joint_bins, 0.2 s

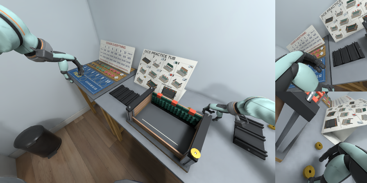R joints 48 76 -44 98 106 -56 -2, 538 -310 47, 0 0 -100, 73 68 0, 27, tips 13 12 104, 13 67 105, 5 37 62. L joints 53 103 -9 122 125 -100 75, 430 331 322, 0 0 -100, -100 0 0, 40, tips 13 -13 105, 20 -65 106, 6 -66 106. Torso joints 209. Base. Camera 168 18 518, 72 17 -67, 20 -98 -3

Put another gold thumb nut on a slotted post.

126 126 127 126 126 130 126 88 128 128 128 128 128 128 128 128 128 128 128 128 128 128 128 128 128 128 128 128 128 128 128 128 128 128 128 128 128 128
